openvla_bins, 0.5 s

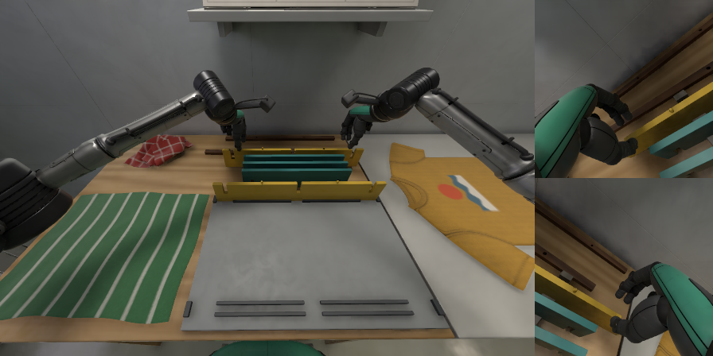R 250 -115 546, -1 65 76, -1 -76 65, 26, tips 15 26 124, 24 67 126, 6 67 125, -10 40 66, -21 39 60. L -86 -109 552, -1 65 76, -1 76 -65, 26, tips 15 -26 124, 24 -68 126, 6 -67 125, -10 -41 66, -21 -39 59. Base. Head 0 31. Camera 1198, 0 -70 -71

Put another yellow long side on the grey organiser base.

128 129 128 128 128 128 69 128 128 128 128 128 128 128 128 128 128 128 128 128 128 128 128 128 129 128 128 128 70 128 128 128 128 128 128 128 128 128 128 128 128 128 128 128 128 128 128 128 128
